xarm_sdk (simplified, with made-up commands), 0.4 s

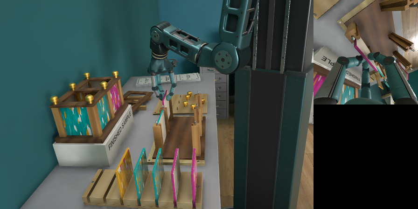R 93 -324 147, 16 18 -97, 43 87 23, 2, tips 0 -7 150, 12 7 153, -6 3 152. Base. Camera 747 324 525, -63 -67 -40, -69 72 -11
arm.set_servo_cartesian([93.1, -324.3, 147.1, 166.5, 3.3, 152.8])
arm.set_gripper_position(10)
arm.move_thumb(0.0, -6.7, 149.6)
arm.move_index(12.3, 7.1, 153.1)
arm.move_middle(-5.8, 3.3, 151.5)
base.move(0.0, 0.0, 0.0)

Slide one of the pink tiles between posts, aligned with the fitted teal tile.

arm.set_servo_cartesian([93.1, -324.6, 119.2, 166.7, 3.3, 152.8])
arm.set_gripper_position(69)
arm.move_thumb(0.0, 6.3, 141.6)
arm.move_index(-13.7, -7.9, 134.1)
arm.move_middle(15.2, -8.7, 134.5)
base.move(0.2, 0.0, 0.0)
